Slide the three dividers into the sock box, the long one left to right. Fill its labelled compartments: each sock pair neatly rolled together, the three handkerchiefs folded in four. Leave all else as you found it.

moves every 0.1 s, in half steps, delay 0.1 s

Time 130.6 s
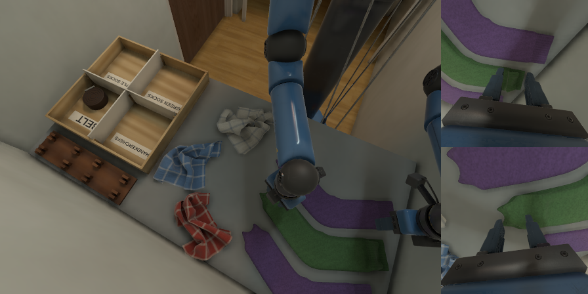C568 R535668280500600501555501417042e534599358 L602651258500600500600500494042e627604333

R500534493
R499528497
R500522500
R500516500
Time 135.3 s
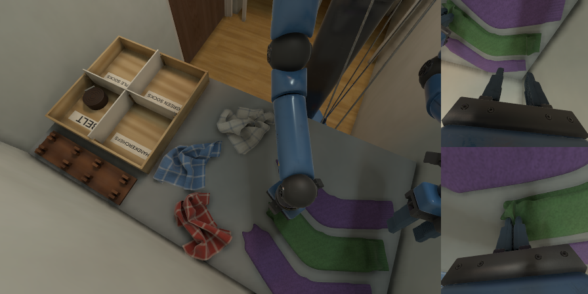C568 R537677275500600499557499418006e535596352 L592625254488593465594500467042e629605341

Re501510503 L500510500e500510500
R499502502e500522504 L500516500e500518500
Re500528507 L500522500e498524499
Re500532507 L498526499e498528499
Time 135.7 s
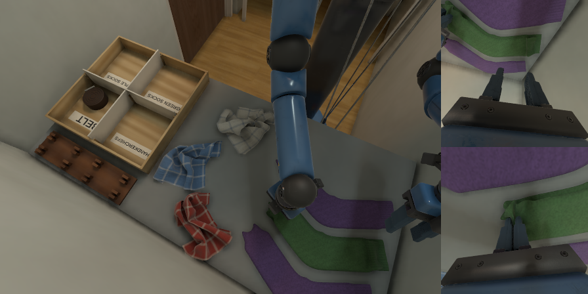C568 R537677275500600499557499418006e535600353 L592628254488593465594500467042e629609341

Re500536507 L498532499e500532500
Re500540504 L500534500e500536500
Re500542504 L500538500e500540500
Re500544504 L500540500e500542500
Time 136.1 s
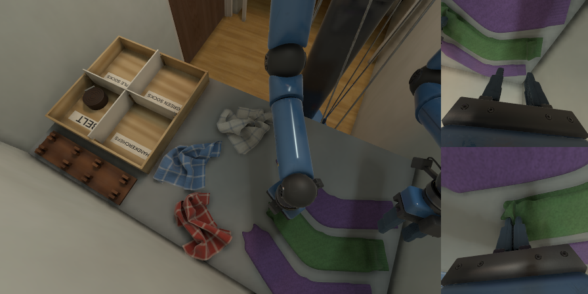C568 R537677275500600499557499418006e535609354 L592636254488593465594500467042e629616341

Re501542503 L500540500e500542500
Re499540502 L500538500e500540500
Re500540500 L500538500e500540500
Re500536500 L500536500e500538500
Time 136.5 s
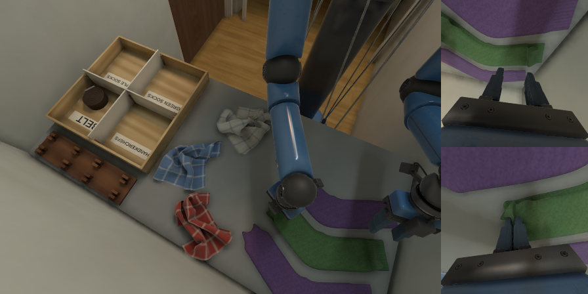C568 R537677275500600499557499418006e535618355 L592644254488593465594500467042e629625341

R499504502e501532498 L500532500e500532500
Re499526497 L498526499e500526500
Re499520497 L498522499e500522500
L500516500e500516500
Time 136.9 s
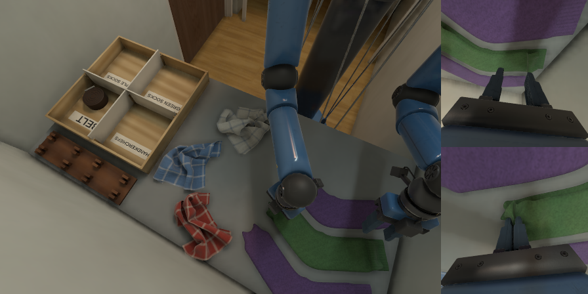C568 R537677275500600499557499418006e535624355 L592651254488593465594500467042e629632341

L500510500e500510500
hold
L500500500
hold
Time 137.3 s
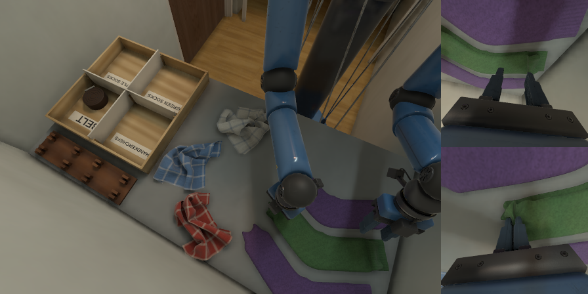C568 R537677275500600499557499418006e535625355 L592653254488593465594500467042e629633341

hold
R499498502505502503500
R499490502509502505500
R500486500509500505500
R501482498509500505500
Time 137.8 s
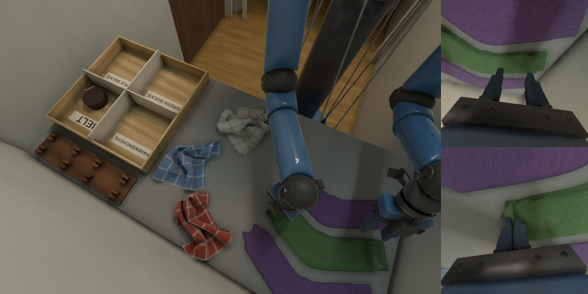C568 R537675275498600503556504417006e536624352 L592653254488593465594500467042e629633341

R501482498509500505500
R501484498509500505500
R502484497509500508500
R502484497511500509500
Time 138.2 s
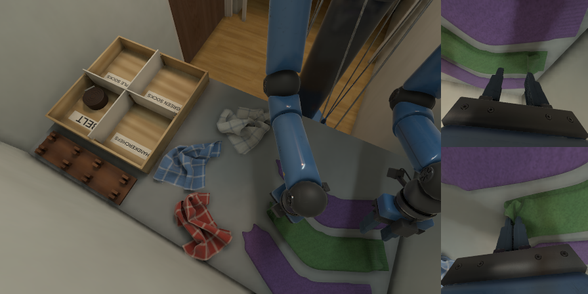C568 R537672274494599510556512418006e537621347 L592653254488593465594500467042e629633341

R504482493514500508500
R507482492514500508500
R508482491511500509500
R506484490511500509500
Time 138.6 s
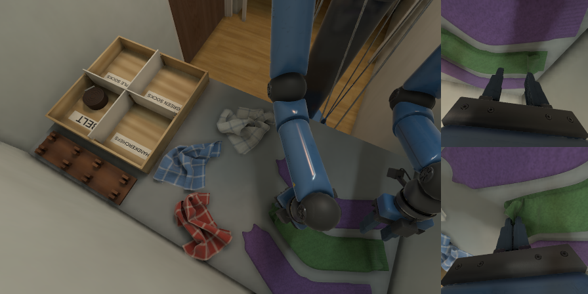C568 R538668273487597519555523419006e539616340 L592653254488593465594500467042e629633341

R506488494
hold
R499500502
hold
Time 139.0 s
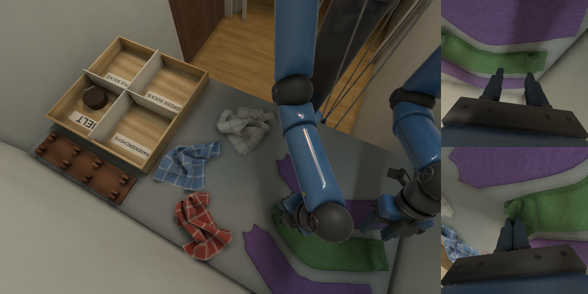C568 R539666272484596523554528420006e540614338 L592653254488593465594500467042e629633341

hold
hold
R506500490503500502500
R513498482507500504500
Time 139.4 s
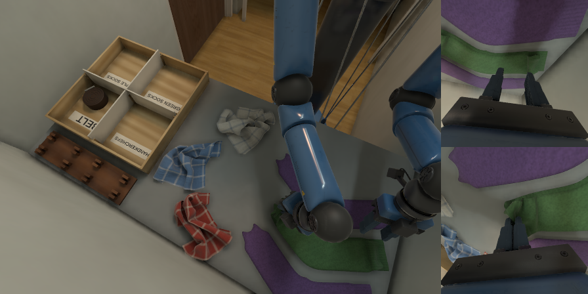C568 R539666272484596523554528420006e540613336 L592653254488593465594500467042e629633341

R515498478507500504500
R514500480505500503500
R513498482504498505500
R512498484504498505500
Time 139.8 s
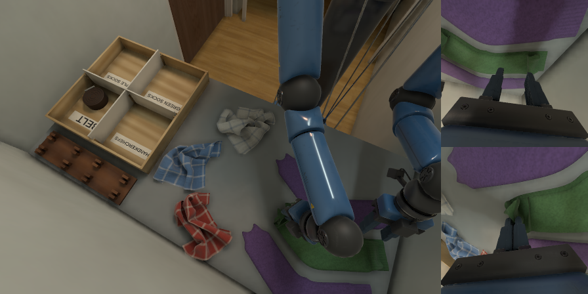C568 R542666267481594528553534422006e543606329 L592653254488593465594500467042e629633341

R510500487503500502500
R508504486
R508508486
R508512486
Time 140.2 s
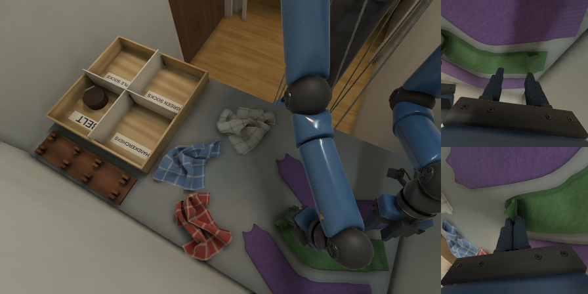C568 R544667264480593530553536423006e545600324 L592653254488593465594500467042e629633341

R509516489
R509518489
R508520491
R505518491
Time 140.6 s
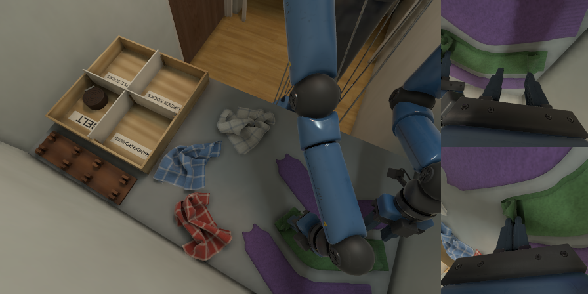C568 R546671261480593530553536423006e546593319 L592653254488593465594500467042e629633341

R502512497
hold
hold
hold
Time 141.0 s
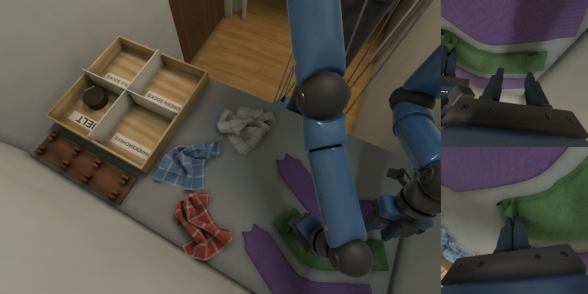C568 R547673261480593530553536423006e547591317 L592653254488593465594500467042e629633341

R501500498498500499500
R502500497497500498514
R503500499497500498500
R503500499495500497520
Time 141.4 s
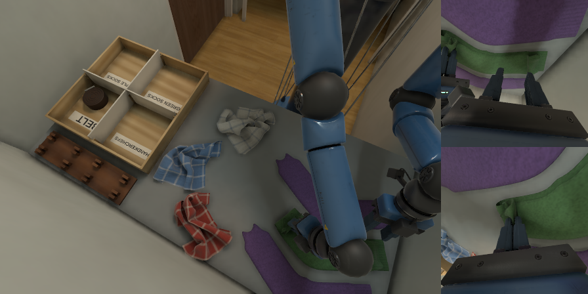C568 R547673260481594528553534422006e546593319 L592653254488593465594500467042e629633341

R505500496493500496500
R505500491491500495526
R506498490491500492500
R509498489491500492500
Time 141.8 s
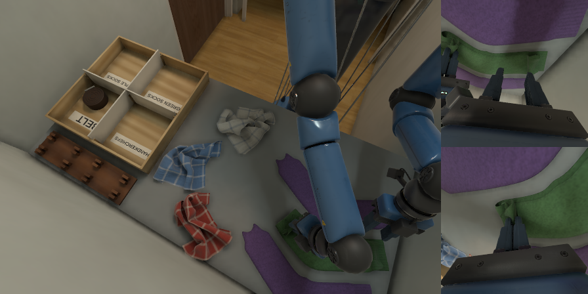C568 R548673259484596523554528421007e545599323 L592653254488593465594500467042e629633341

R510500487490500494500
R512498484488500493500
R513498482487500490500
R513500482487500490500
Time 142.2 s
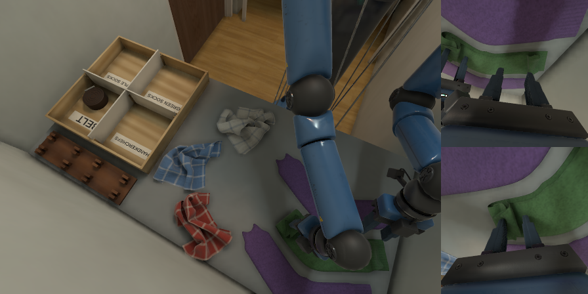C568 R550672255490598515555518419032e544602325 L592653254488593465594500467042e629633341

R511500481486500492500
R509500484488500493500
R507490488491500492500
R508478491492500493500
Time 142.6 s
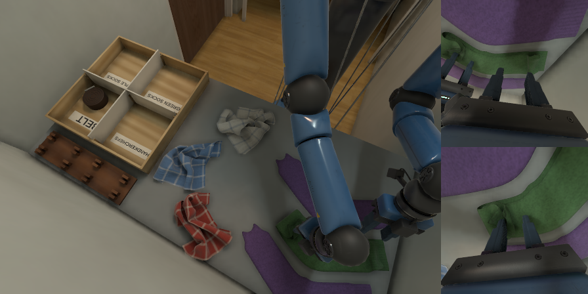C568 R553672252496600506556507418032e544604327 L592653254488593465594500467042e629633341

R507468492491500495500
R502464497491498495500
R494466506493496500500
R486470520494492506500
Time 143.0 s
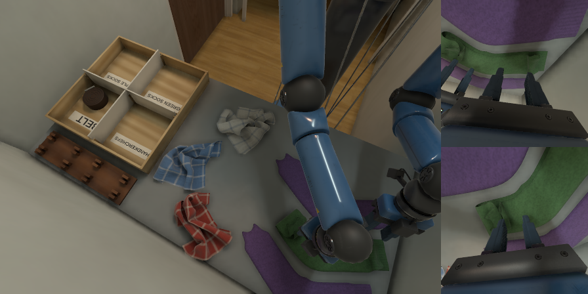C568 R553665250500600499557500418032e543608331 L592653254488593465594500467042e629633341

R477472535493490508500
R465472552492490509500
R457474566494490510500
R452476574495490509500
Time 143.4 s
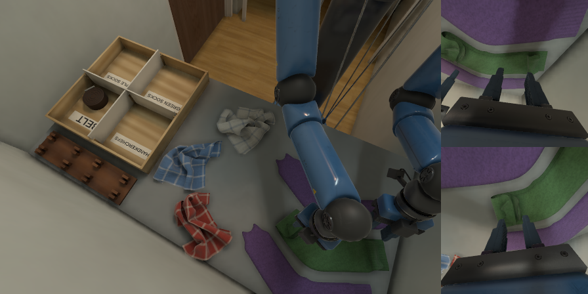C568 R547659259494600493563499422032e541618343 L592653254488593465594500467042e629633341

R447478576495490509500
R446480577495490509500
R445484575494490510500
R447488571494490510500
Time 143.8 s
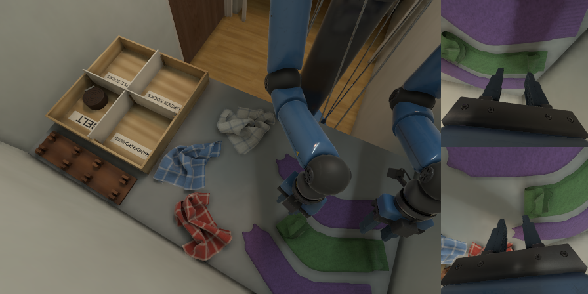C568 R536654276488599488569499428032e537627359 L592653254488593465594500467042e629633341

R451492564496492507500
R453494558495492504500
R452496555494492506500
R455496555496494507500
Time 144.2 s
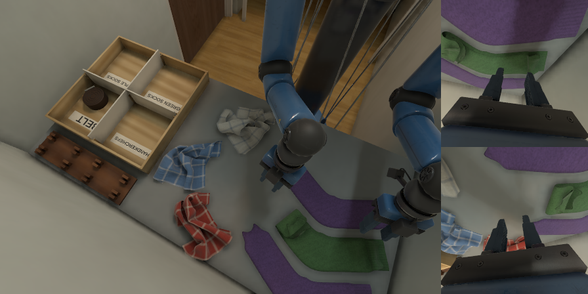C568 R525652290485597482574499432032e534632374 L592653254488593465594500467042e629633341

R455496555496494507500
R453496554494492506500
R453496554494492506500
R453496554495494504500
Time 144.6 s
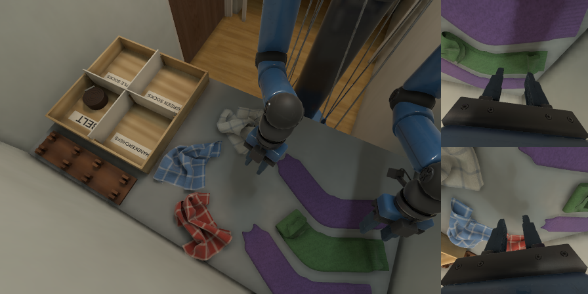C568 R515651302482595476578499437032e533634387 L592653254488593465594500467042e629633341

R452496551495494504500
R450498550494492506500
R449498552494492506500
R454498547494494506500
